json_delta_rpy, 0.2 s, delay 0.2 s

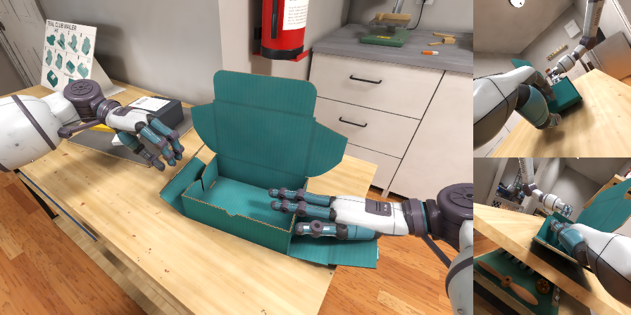R 637 -205 -23, -9 48 -87, -6 87 49, 36, tips 72 128 92, 38 178 119, 6 191 124. L 618 165 76, 4 -61 -79, -4 79 -61, 38, tips 22 -28 153, 30 -86 154, 6 -86 155. Base. Camera 298 -212 441, 68 39 -62, 47 -88 -3

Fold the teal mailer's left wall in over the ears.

{"right": {"grip": 0.18}, "left": {"position": {"x": -0.2, "y": 1.0, "z": -3.2}, "rotation": {"roll": 0.6, "pitch": -0.1, "yaw": 0.0}, "grip": 0.14, "thumb": {"thumb_x": 0.0, "thumb_y": -0.1, "thumb_z": 0.1}, "index": {"index_x": 0.0, "index_y": -0.1, "index_z": 0.1}, "middle": {"middle_x": 0.0, "middle_y": 1.0, "middle_z": 0.1}}}
